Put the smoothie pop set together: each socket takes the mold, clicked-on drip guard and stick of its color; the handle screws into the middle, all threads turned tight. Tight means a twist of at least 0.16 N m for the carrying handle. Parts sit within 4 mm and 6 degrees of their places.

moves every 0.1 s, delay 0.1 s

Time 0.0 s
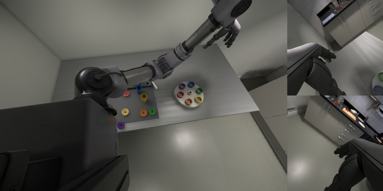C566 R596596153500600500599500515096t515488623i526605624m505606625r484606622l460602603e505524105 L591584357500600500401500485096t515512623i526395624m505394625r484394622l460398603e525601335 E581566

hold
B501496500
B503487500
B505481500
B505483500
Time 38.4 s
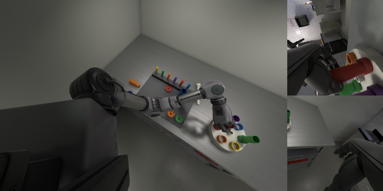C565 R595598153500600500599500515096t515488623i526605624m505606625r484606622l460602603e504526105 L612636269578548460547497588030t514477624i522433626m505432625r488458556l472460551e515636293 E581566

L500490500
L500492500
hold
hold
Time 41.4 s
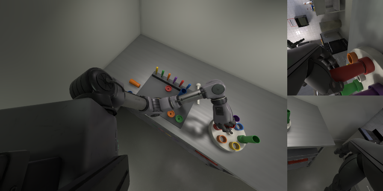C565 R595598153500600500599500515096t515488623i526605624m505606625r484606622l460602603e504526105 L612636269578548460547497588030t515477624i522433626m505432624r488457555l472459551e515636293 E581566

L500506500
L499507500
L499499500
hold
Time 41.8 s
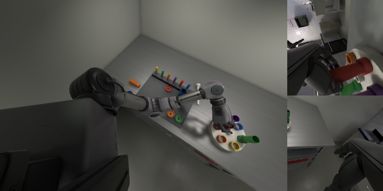C565 R595598153500600500599500515096t515488623i526605624m505606625r484606622l460602603e504526105 L612636269578548460547497588030t514477624i522433626m505431625r488457555l472459551e514636292 E581566

L500500501
hold
hold
hold
L500495500
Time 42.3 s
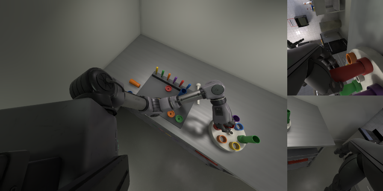C565 R595598153500600500599500515096t515488623i526605624m505606625r484606622l460602603e504526105 L612636269578548460547497588030t514477624i522432626m505432625r488457555l472459551e514636292 E581566

L500491500
L500493500
hold
hold
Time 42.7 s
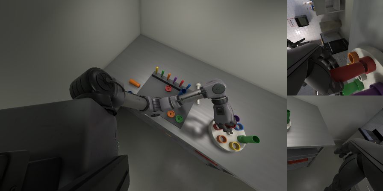C565 R595598153500600500599500515096t515488623i526605624m505606625r484606622l460602603e504526105 L612634269578548460547497588030t514477624i522433626m505432625r488457555l472459551e515635293 E581566

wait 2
L500501500498500501500
L500503500497500501500
L500505501
L500506500
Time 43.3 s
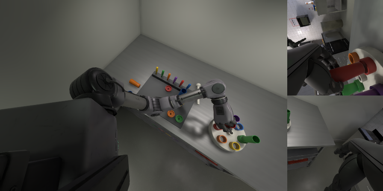C565 R595598153500600500599500515096t515488623i526605624m505606625r484606622l460602603e504526105 L612635269577548459547499588030t514477624i522433626m505432625r488457555l472459551e515636293 E581566

L501506500
L500506500
L500506500
L500506500
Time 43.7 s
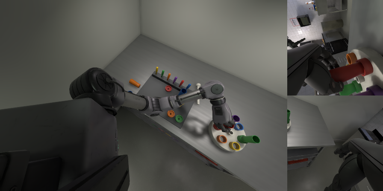C565 R595598153500600500599500515096t515488623i526605624m505606625r484606622l460602603e504526105 L612637269577548459547500588030t514477624i522432626m505432625r488457555l472459551e514636293 E581566

L500505500
L500505501
L500506501
L500506500
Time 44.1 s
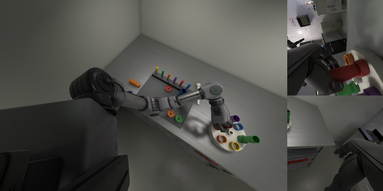C565 R595598153500600500599500515096t515488623i526605624m505606625r484606622l460602603e504526105 L612640269577548458547500588030t515477624i522432626m505432625r488457555l472459551e513637293 E581566

L500506500
L500506500
L500504501
L500500500
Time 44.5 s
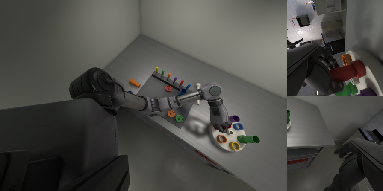C565 R595598153500600500599500515096t515488623i526605624m505606625r484606622l460602603e504526105 L612642269578547458547500588030t514477624i522432626m505432624r488457555l472459551e513637293 E581566

hold
L500500500
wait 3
Lt502486497i499508498m500505499
L499499500t500496500i500502500m500502500
Lt500501500i500499500m500499500
